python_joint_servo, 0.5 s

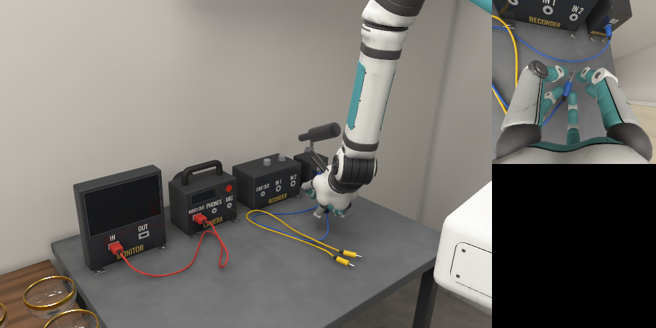R joints 17 58 113 27 -41 104, 604 -244 68, 57 -48 -67, -78 -58 -25, 40, tips 0 -30 147, 18 -6 147, 17 24 147, -16 18 147, -29 -4 149. Torso joints 811. Base. Camera 34 603 573, 66 -65 -38, -70 -71 1
arm.servo_j([0.298, 1.016, 1.980, 0.469, -0.713, 1.822])
arm.gripper.move(0.040)
arm.move_thumb(0.000, -0.030, 0.147)
arm.move_index(0.018, -0.006, 0.147)
arm.move_middle(0.017, 0.024, 0.147)
arm.move_ring(-0.016, 0.018, 0.147)
arm.move_little(-0.029, -0.004, 0.149)
torso.move(0.811)
base.move(0.000, 0.000, 0.000)

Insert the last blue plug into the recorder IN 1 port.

arm.servo_j([0.382, 1.032, 1.893, 0.005, -0.630, 1.900])
arm.gripper.move(0.038)
arm.move_ring(-0.020, 0.011, 0.145)
arm.move_little(-0.024, 0.004, 0.146)
